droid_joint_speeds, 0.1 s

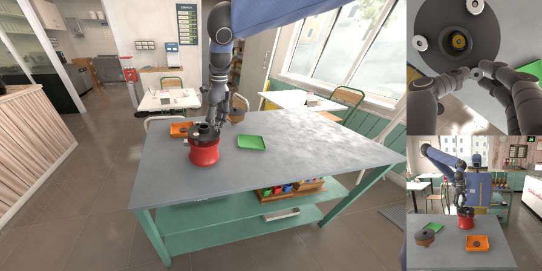R joints 142 29 -125 116 -66 37 -145, 655 -137 1034, 0 0 -100, 71 -70 0, 11, tips 0 -17 176, 15 16 178, -15 17 178. Torso joints 501. Camera 143 -15 1335, 82 -10 -57, -12 -99 0

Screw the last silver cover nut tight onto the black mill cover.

[-0.02, 0.01, 0.00, 0.03, 0.01, -0.03, 0.02, 1.00, 0.000, 0.000, 0.000, 0.000, 0.000, 0.000, 0.000, 0.000, 0.000, 0.000]
